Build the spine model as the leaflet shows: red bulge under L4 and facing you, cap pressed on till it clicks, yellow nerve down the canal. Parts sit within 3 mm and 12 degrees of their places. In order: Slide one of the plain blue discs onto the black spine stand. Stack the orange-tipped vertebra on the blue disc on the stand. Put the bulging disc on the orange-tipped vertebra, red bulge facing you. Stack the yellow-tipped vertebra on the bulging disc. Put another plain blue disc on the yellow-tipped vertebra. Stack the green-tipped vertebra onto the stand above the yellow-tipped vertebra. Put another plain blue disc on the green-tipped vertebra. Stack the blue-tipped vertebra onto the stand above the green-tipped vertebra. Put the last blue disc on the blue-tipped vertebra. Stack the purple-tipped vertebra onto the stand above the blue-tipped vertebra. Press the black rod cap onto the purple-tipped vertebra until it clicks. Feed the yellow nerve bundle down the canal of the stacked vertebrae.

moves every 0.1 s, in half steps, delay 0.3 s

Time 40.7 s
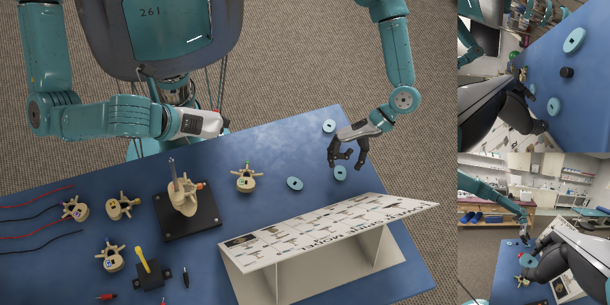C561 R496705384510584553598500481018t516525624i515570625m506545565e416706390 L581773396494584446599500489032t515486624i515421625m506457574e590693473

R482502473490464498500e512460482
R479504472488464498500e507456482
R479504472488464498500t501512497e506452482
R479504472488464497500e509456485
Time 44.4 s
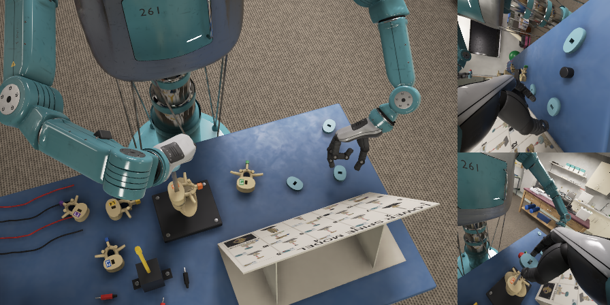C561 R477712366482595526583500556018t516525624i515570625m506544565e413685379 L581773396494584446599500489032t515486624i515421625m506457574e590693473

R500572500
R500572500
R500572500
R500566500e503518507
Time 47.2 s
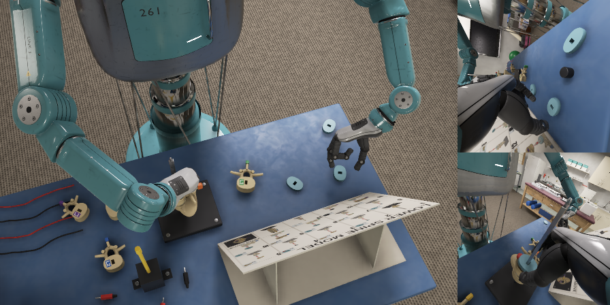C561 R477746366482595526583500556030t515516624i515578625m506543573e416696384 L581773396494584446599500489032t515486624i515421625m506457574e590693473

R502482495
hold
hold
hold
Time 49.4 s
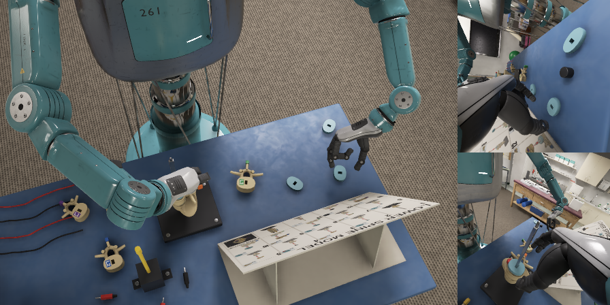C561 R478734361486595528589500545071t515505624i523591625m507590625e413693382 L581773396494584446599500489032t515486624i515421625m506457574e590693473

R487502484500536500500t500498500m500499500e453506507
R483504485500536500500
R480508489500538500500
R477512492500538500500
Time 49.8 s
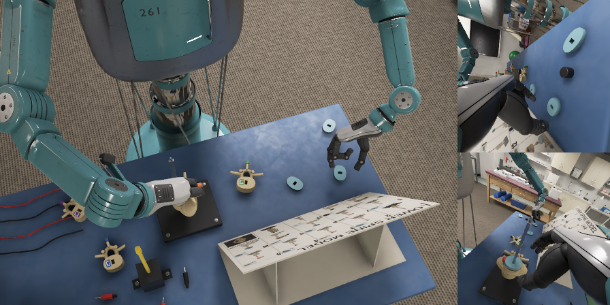C561 R476734358494595532598500519063t515510624i524588625m507588625e404695383 L581773396494584446599500489032t515486624i515421625m506457574e590693473

R472518496500536500500
R470522500502536499500
R467526503502538499500
R464528507500538500500
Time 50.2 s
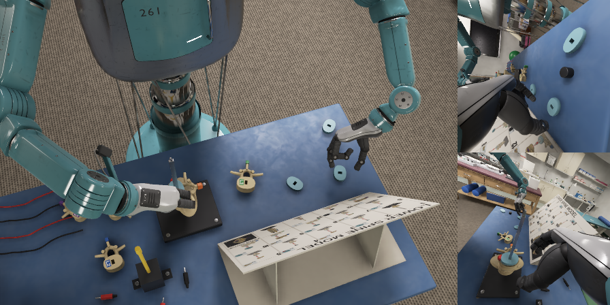C561 R472736354504595532599500488066t515507624i524587625m507587625e393698386 L581773396494584446599500489032t515486624i515421625m506457574e590693473

R458532509500536500500
R455538512499536498500
R452544516499538498500
R449548519502538499500
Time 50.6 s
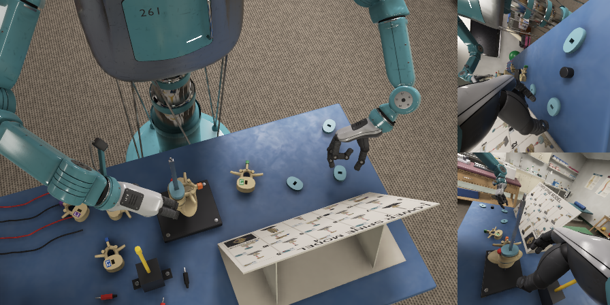C561 R466740355511595531593500464066t515507624i524587625m507587625e380701392 L581773396494584446599500489032t515486624i515421625m506457574e590693473

R445550523502538499500
R444554526500536500500
R442556527500536500500
R442556527502536499500
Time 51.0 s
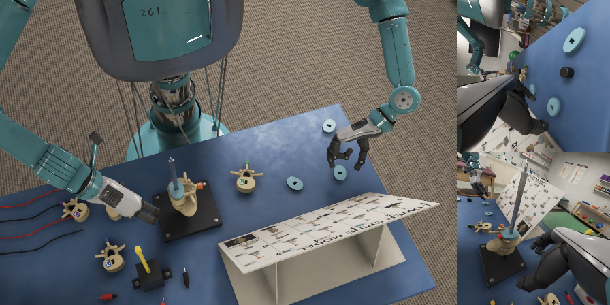C561 R455750358521594525577500437066t515507624i524587625m507587625e367702402 L581773396494584446599500489032t515486624i515421625m506457574e590693473

R444552526502536499500
R447548524500532500500
R460538519500524500500
R475526513500516500500
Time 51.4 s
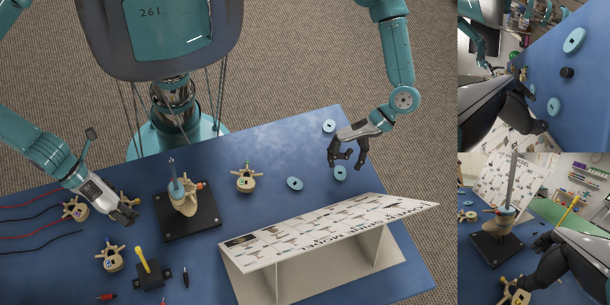C561 R443762363528594519557500418066t515507624i524587625m507587625e356702413 L581773396494584446599500489032t515486624i515421625m506457574e590693473

R488514507500508500500
hold
R500500500
hold
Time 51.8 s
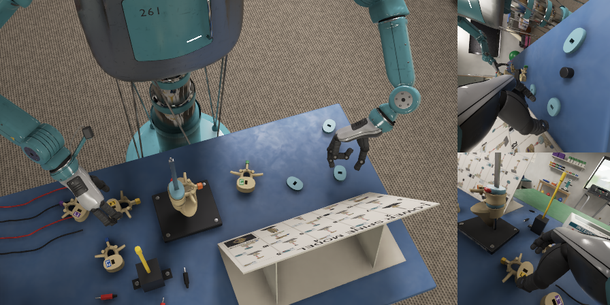C561 R435769367531594514542500409066t515507624i524587625m507587625e352703422 L581773396494584446599500489032t515486624i515421625m506457574e590693473

hold
R500512500501502502500t500503500i500497500m500497500
R502524499t500504500i500498500m500498500
R503532501t501511500i500495500m500495500
R500536500t500503500i500499500m500499500
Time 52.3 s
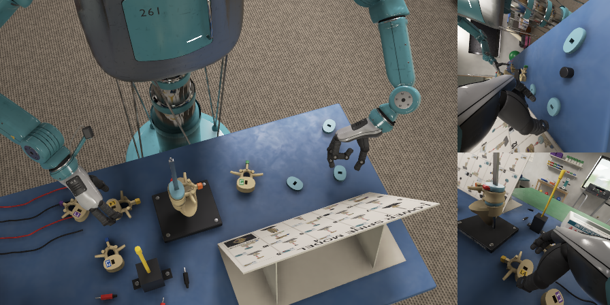C561 R434770368532594513540500408066t515507624i524587625m507587625e351703423 L581773396494584446599500489032t515486624i515421625m506457574e590693473

R498532501t500498500
R500522500
R500512500
hold
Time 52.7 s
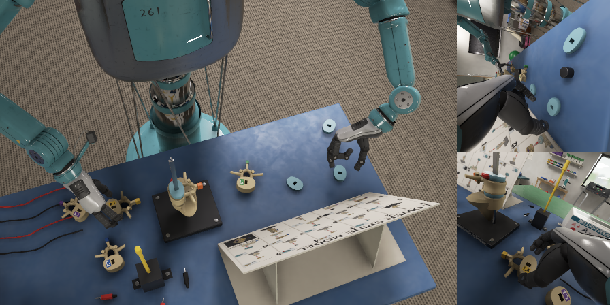C561 R434777368531594514539500408054t516514624i523583625m506583625e354707423 L581773396494584446599500489032t515486624i515421625m506457574e590693473

hold
Rt500503500i500497500m500497500
Rt500509500i500492500m500492500
Rt500512500i500488500m500488500
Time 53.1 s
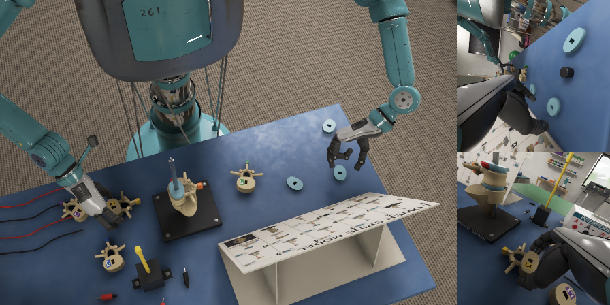C561 R434780368531594513539500408059t515510624i524584625m506584625e355708424 L581773396494584446599500489032t515486624i515421625m506457574e590693473

Rt500502500i500499500m500499500
Rt500508499i500498499m500498499
Rt501517497i499494499m500494498
Rt502520496i499491499m500491498
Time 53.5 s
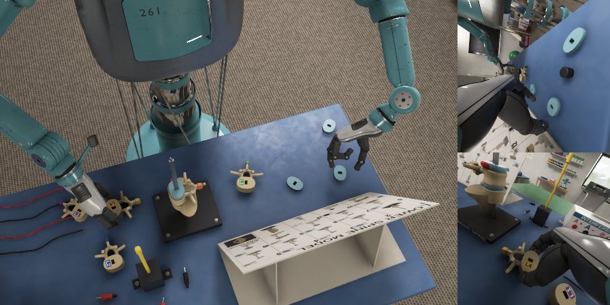C561 R434780368531594513539500408046t515516625i524577626m506577625e355708424 L581773396494584446599500489032t515486624i515421625m506457574e590693473

Ri499491499
Rt502520496i499488498m499488497
hold
hold
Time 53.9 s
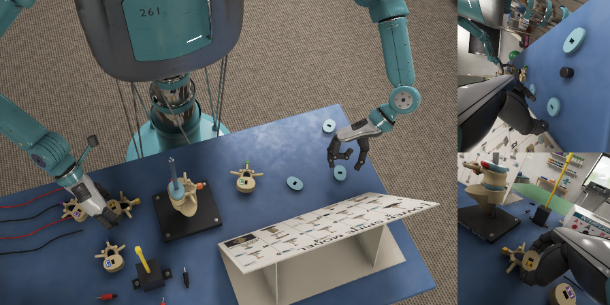C561 R434780368531594513539500408044t515519624i524577625m507578625e355708424 L581773396494584446599500489032t515486624i515421625m506457574e590693473

R500484500
R502464499
R506436493
R512414486
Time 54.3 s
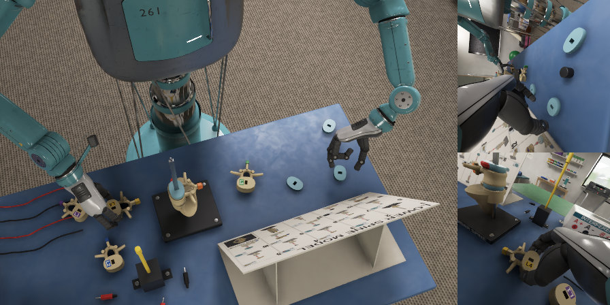C561 R434780368531594513539500408044t515518624i524576625m506577625e355708424 L581773396494584446599500489032t515486624i515421625m506457574e590693473

R517402480500502500500e489462470
R521396474
R523396473
R525396472502502499500
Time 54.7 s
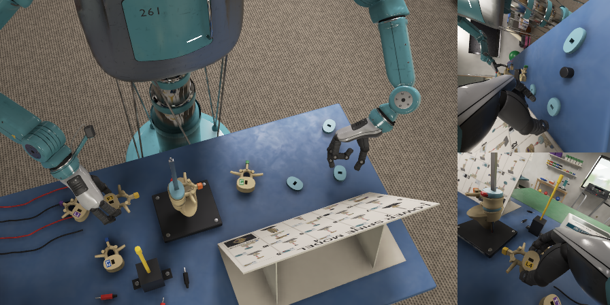C561 R436765366531594513539500408044t515518624i524576625m506577625e352703422 L581773396494584446599500489032t515486624i515421625m506457574e590693473

R525396472
R527396471500502500500
R530398472
R534398477499502498500
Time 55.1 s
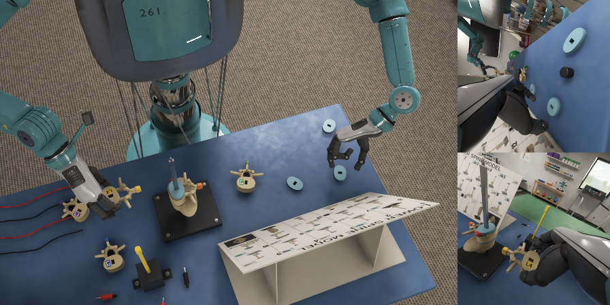C561 R440745360531594513537500407044t515518624i524576625m506577625e353697414 L581773396494584446599500489032t515486624i515421625m506457574e590693473

R541400483499502498500
R550404490500504500500
R561412500
R570422512500504500500
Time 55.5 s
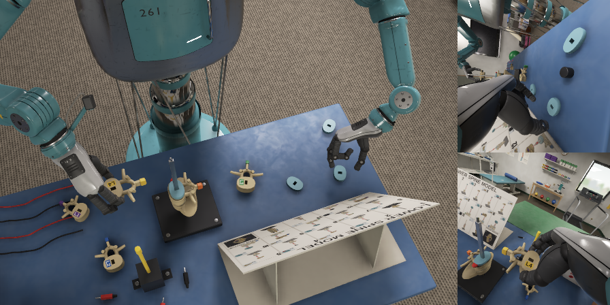C561 R448720354532594512536500407044t515518624i524576625m506577625e359695405 L581773396494584446599500489032t515486624i515421625m506457574e590693473

R577440524
R578458535500502500500t500520496m501489498
R561476531500502500500
R542488522
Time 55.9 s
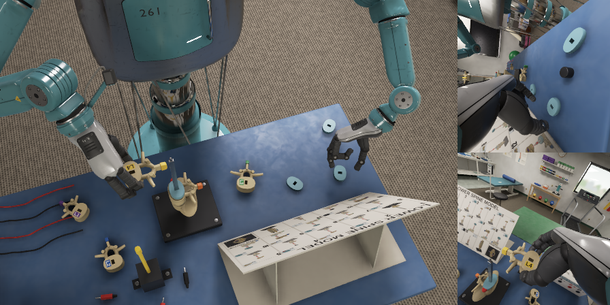C561 R461702355532594511533500406044t515518624i524576625m506577625e374693392 L581773396494584446599500489032t515486624i515421625m506457574e590693473

R520496511
R506500504
hold
hold
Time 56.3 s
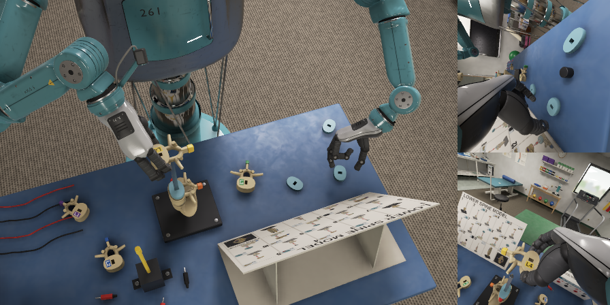C561 R473697361532594511532500405044t514518624i524576625m507577625e388692385 L581773396494584446599500489032t515486624i515421625m506457574e590693473

Rt503521496m499489497
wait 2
R504510509498504501500
R509522520498508501500
R513528525498508501500
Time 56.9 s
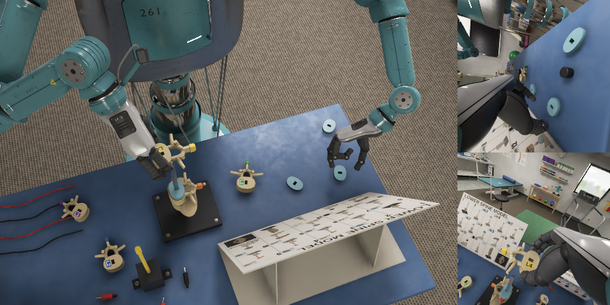C561 R473697361532594511532500405044t515518624i524576625m506577625e388692385 L581773396494584446599500489032t515486624i515421625m506457574e590693473

R513530525498508501500
R510526518500506500500
R504524509
R502520504500502500500
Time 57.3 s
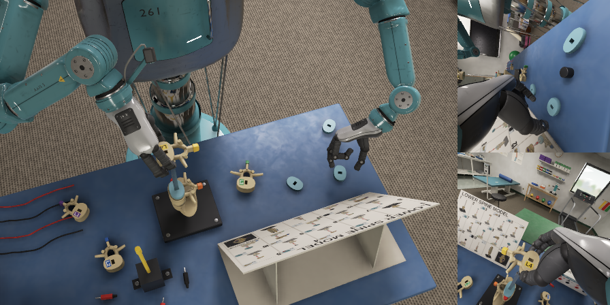C561 R475701364532594509528499404044t515518624i524576625m506577625e390695386 L581773396494584446599500489032t515486624i515421625m506457574e590693473

R501520502e493502505
R500518500
R499516498
R500510500
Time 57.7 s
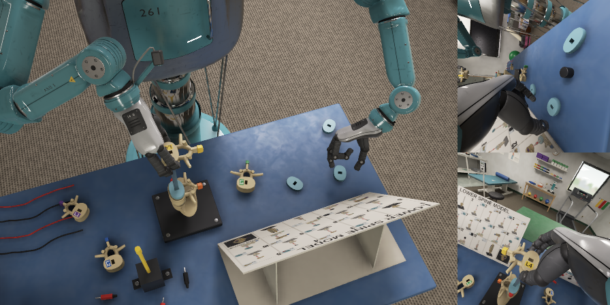C561 R476706367532594507525499403044t515518624i524576625m506577625e390698387 L581773396494584446599500489032t515486624i515421625m506457574e590693473

R500504500
hold
hold
hold
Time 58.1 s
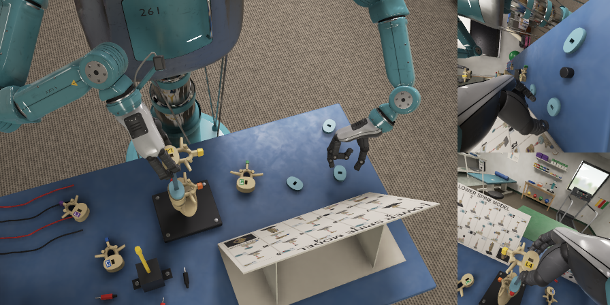C561 R476710367532594507525499403044t515518624i524576625m506577625e389699388 L581773396494584446599500489032t515486624i515421625m506457574e590693473

R500514500
R500530500500498500500
R499546498
R499558498500498500500
R500566500500498500500
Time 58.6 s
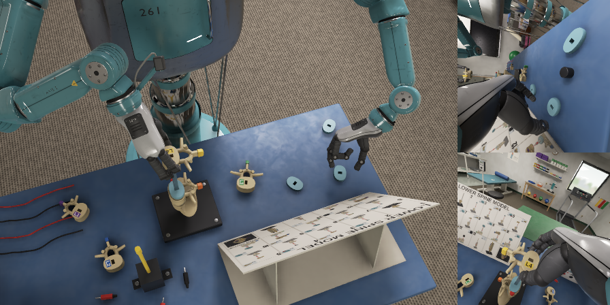C561 R476711367532594507525499403044t515518624i524576625m506577625e389699388 L581773396494584446599500489032t515486624i515421625m506457574e590693473

R500568500500498500500
R500568500500498500500
R500566500500498500500
R500558500
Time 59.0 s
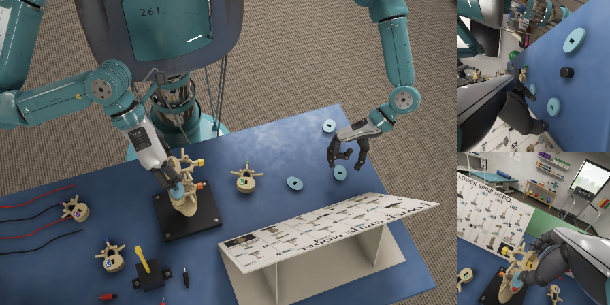C561 R476723367532594508526499404044t515518624i524576625m506577625e385704393 L581773396494584446599500489032t515486624i515421625m506457574e590693473

R500550500500498500500
R500536500
R500522500
R500510500
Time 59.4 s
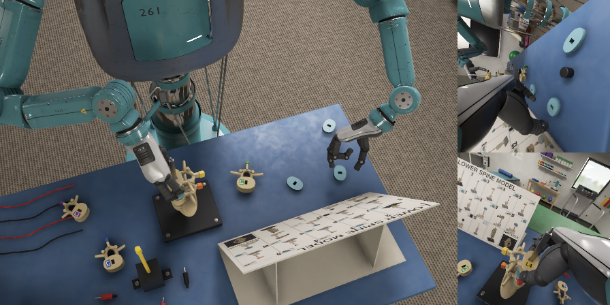C561 R476737367532594509528499404044t515518624i524576625m506577625e383709398 L581773396494584446599500489032t515486624i515421625m506457574e590693473

R500504500
hold
hold
Rt500511499i499495500m500495499 L498512501t500498500i500501500
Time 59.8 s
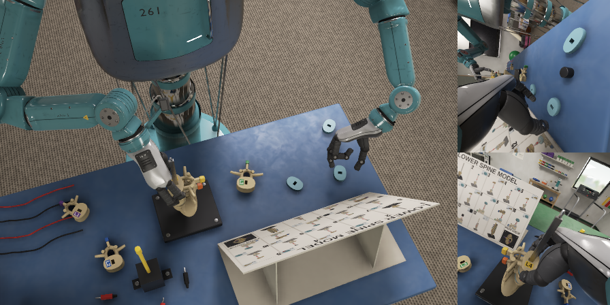C561 R476742367532594509528499404044t515518624i524576625m506577625e382711400 L581773396494584446599500489032t515486624i515421625m506457574e590693473

Rt499500500i500499500m500499500 L498524501t500493500i500506500m500500499
Rt500499500i500501500m500501500 L498534501t500498500i500501500m500499500
Rt500499500i500502500m500502500 L496540500t500494499i500506499m500500499
Rt500499500i500502500m500502500 L498534501t500501500i500499500m500500501
Rt500498500i500503500m500503500 L498524501
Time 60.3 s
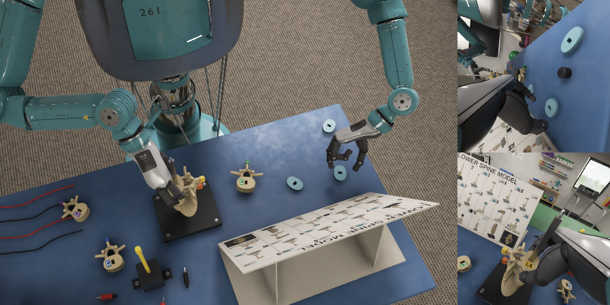C561 R476742367532594509528499404045t515517625i524576626m506577625e382711400 L581775396494584446599500489028t515483624i515423625m506457574e589695472

Rt500495500i500505500m500504500 L498514501e492516501
Rt500496500i500503500m500503500e498494496 Le495510504
Ri500502500
Lt500497500i500502500
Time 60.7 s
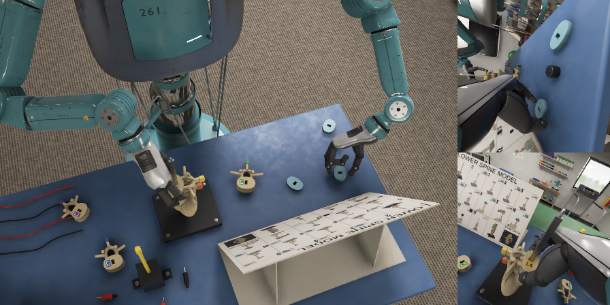C561 R476742367532594509528499404049t515515625i524578625m506579625e382711400 L581782396494584446599500489025t515481624i515425625m506456574e586699469

Lt500491500i500508500
Lt500498500i500504500
Lt501494499i501506499m500500498
Lt501489498i501511498m500500497
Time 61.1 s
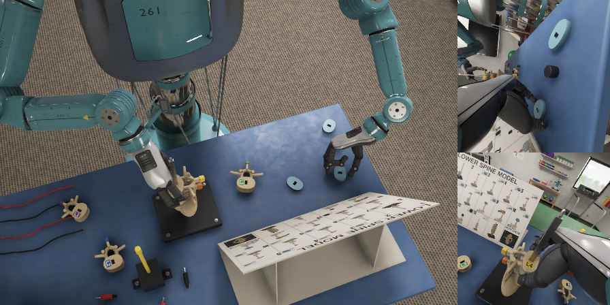C561 R476742367532594509528499404056t515511625i524582625m506582625e382711399 L580783397494584446599500489027t515482624i515424625m506456575e585701470

Lt502486497i502513497m500500497
R500498500t500497500i500503500m500503500 Lt501490498i501510498m500500497
R495484498t500496500i500505500m500505500 Lt501495499i501505499m500500497
R488468497t500496500i500504500m500504500 Lt500496499i500504499m500500497
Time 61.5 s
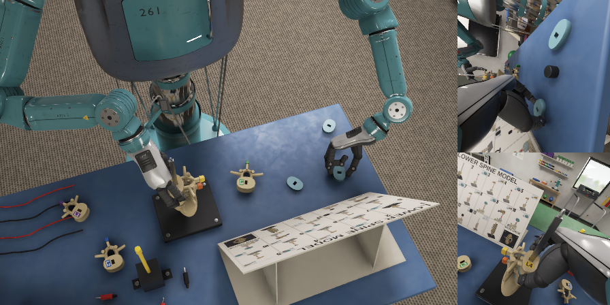C561 R476742367532594509528499404057t515511625i524582625m506582625e382711399 L580783397494584446599500489017t515475624i515430625m506456573e585701470

R472452490 Li501505499m500500497
R453442481 Lm500500497
R430456469 Lm500500497
R411478459 Lt501495499i500504499m500499498
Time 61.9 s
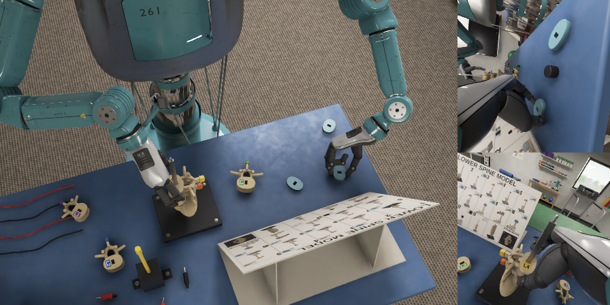C561 R475739366532594509528499404064t515508625i524587625m506587625e381709398 L580783397494584446599500489017t515475624i515430625m506456569e585701470

R404492453
R404498452
R407500455e433444531
R415500458
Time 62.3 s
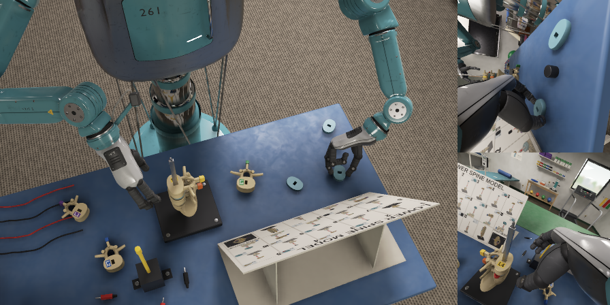C561 R461730360532594509528499404065t515507625i524587625m506587625e369701400 L580783396494584446599500489017t515475624i515430625m506456565e585701470

R437500468
R458502478
R478500490
R492500497
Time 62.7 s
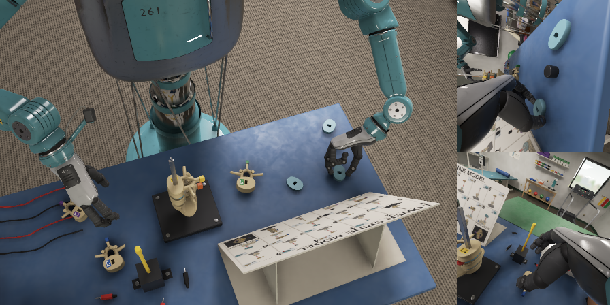C561 R441730351532594509529499404065t515507625i524587625m506587625e355689406 L580783397494584446599500489017t515475624i515430625m506455565e585701470

hold
hold
hold
L502484499
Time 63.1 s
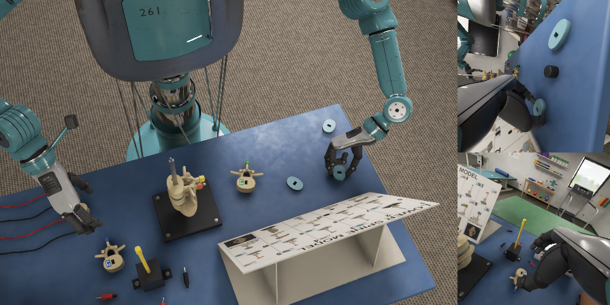C561 R435730348532594509529499404065t515507625i524587625m506587625e352686408 L580783397494584446599500489017t515475624i515430625m506455565e585701470

L499466498500498500500
L484442494500496500500
L465426489500494500500
L449418482500492500500
L439418478501490502500e523454519
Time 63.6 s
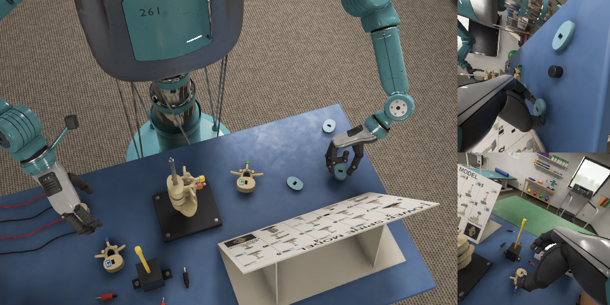C561 R435730348532594509529499404065t515507625i524587625m506587625e352687408 L580780396495584446599500489017t515475624i515430625m506455565e587699472

L433420476501488502500e518456507
L431420475499488503500e513462501
L428420474499490503500
L428422474501488502500
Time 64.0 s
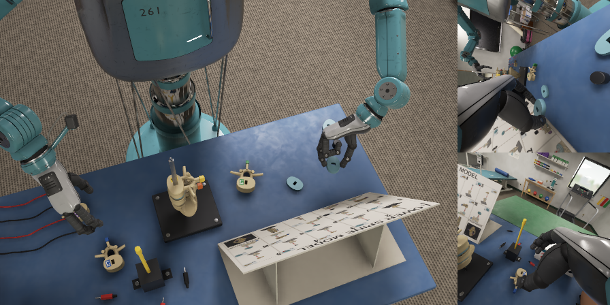C561 R435730348532594509529499404065t515507625i524587625m506587625e352687408 L571763393499584446600499496017t515475624i515430625m506455565e593689478

L428424474500488500500
L426424475500488500500
L426422475501488502500
L428422474501488502500
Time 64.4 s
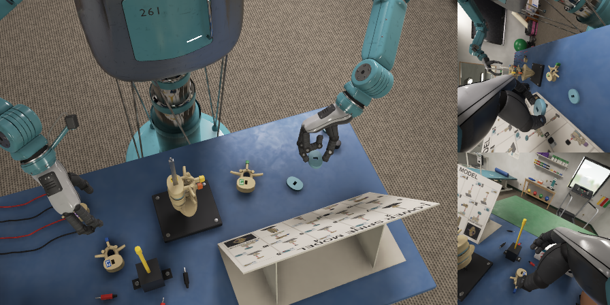C561 R435730348532594509529499404065t515507625i524587625m506587625e352687408 L556745387503584446600499505017t515475624i515430625m506455565e595682477

L427424472501488502500t499496500i501505500
L426426473501488502500e486470445
L422428474499488503500e482468442
L418432476498488501500t501494499i501506499
